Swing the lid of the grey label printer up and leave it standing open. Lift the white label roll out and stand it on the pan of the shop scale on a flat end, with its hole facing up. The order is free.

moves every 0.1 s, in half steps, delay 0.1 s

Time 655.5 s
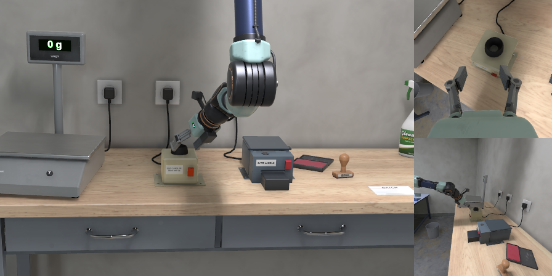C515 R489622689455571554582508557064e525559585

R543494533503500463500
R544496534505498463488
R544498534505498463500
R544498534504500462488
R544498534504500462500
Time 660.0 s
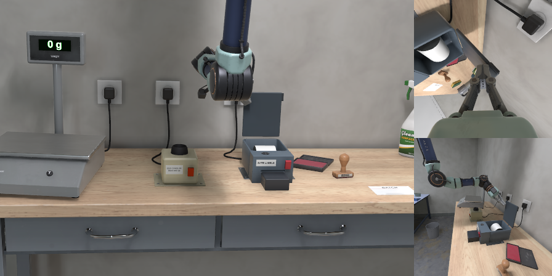C515 R534600752556558559482439577000e516566642

R499504509489500495507
R501508484485502497514
R505516460478506500500
R510524449471508500525
R515532448465508498500
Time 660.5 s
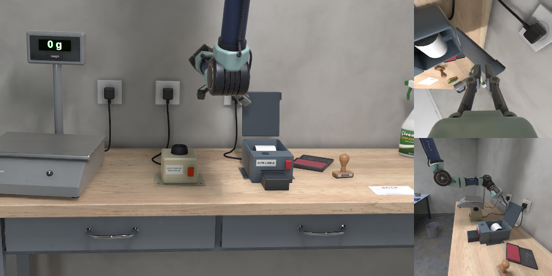C515 R534601753558562552479449584014e515565648

R521542454465508498535
R528554461465510498500
R535564468464510500540
R538566475467510500531
R537564477469508499526
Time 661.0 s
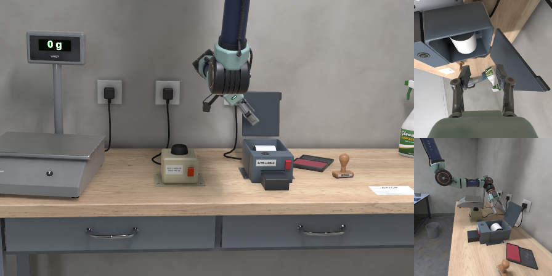C515 R540613742562573527485477596061e516564651

R527550482478506500500
R517530489487504501500
R508514496493502500500
R503504499497500501500
hold
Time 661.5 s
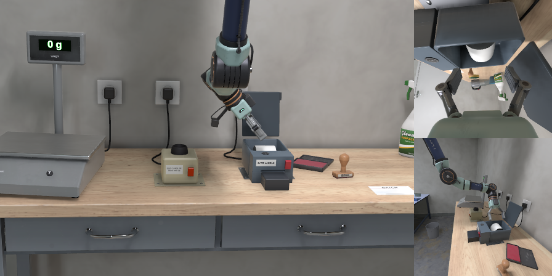C515 R546624738564576511490494599087e517562658

hold
R504516501
R511532502
R517552504
R518562505
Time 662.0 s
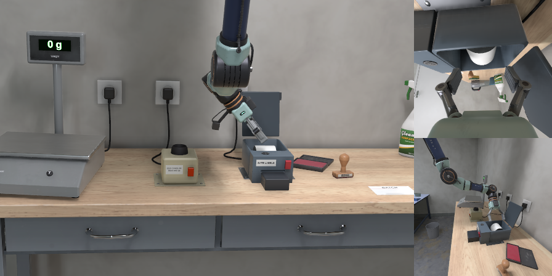C515 R547627738564576511490495599087e517561659

R516560501
R512552501
R507538500
R504528501
R503518499
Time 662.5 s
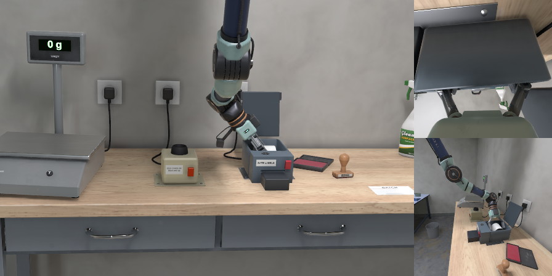C515 R551641739564576511490495599087e517558667

R502510501500500500472
hold
hold
hold
hold
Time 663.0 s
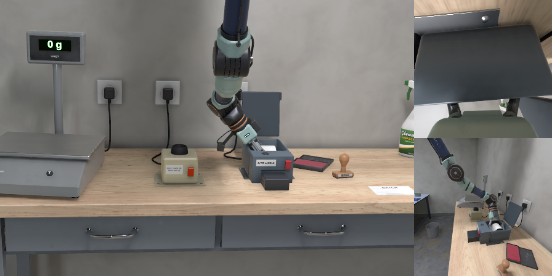C515 R551643739564576511490495599071e517556669

hold
hold
R500482500
R500460500
R500434500
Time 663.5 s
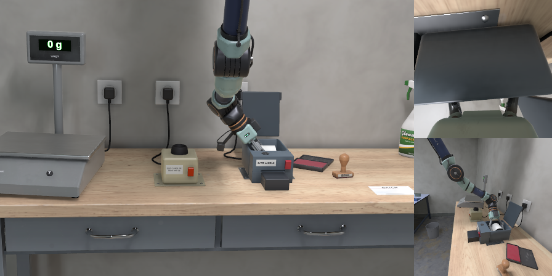C515 R551642739564576511490495599071e518557668

R500414500500500500500
R494406498500500500500
R483410493499502504500
R453424481500502514500
R423442468499504523500
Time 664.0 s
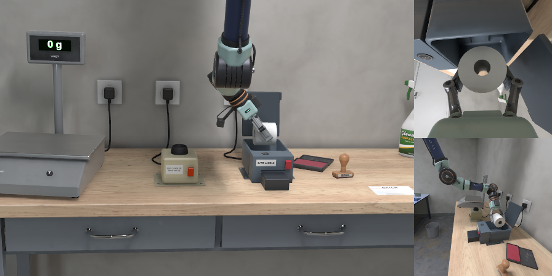C515 R550622738562578511490494599071e518562657

R398460461498504528500
R389470465499504531500
R386480470499504531500
R382488472500504533500
R382494479500504533500
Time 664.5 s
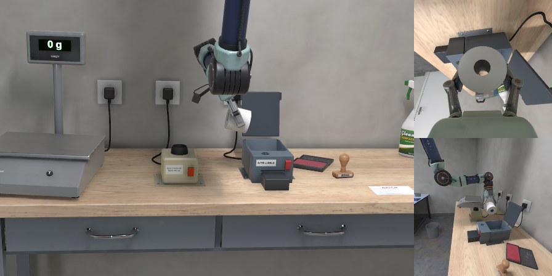C515 R525611729542590510494492599071e515565649

R376498480500504533500
R377500483500504533500
R377500483498504535500
R380500483498504535500
R377500483500504536500
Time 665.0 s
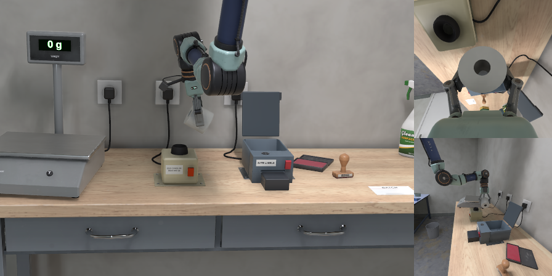C515 R495611724516598509499491600071e512565648

R380500483501504534500
R380500483500504533500
R377500483498504535500
R377500483500504536500
R377498483500504536500
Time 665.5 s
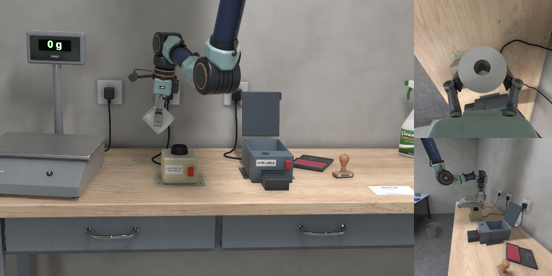C515 R464611719487599508505492600071e507564648

R377498483500504536500
R377498483500504536500
R378498481501504534500
R378498481501504534500
R378498481501504534500
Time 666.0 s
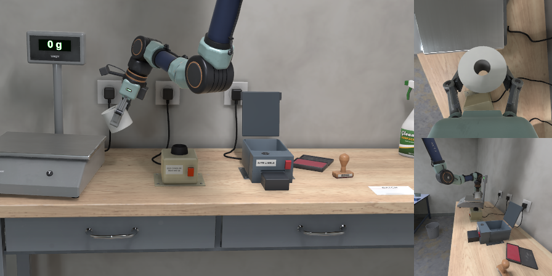C515 R433611715459591510510494599071e503563648

R378496481501504534500
R380498483500504533500
R384502483500502533500
R391508483499502531500
R409516485500504526500
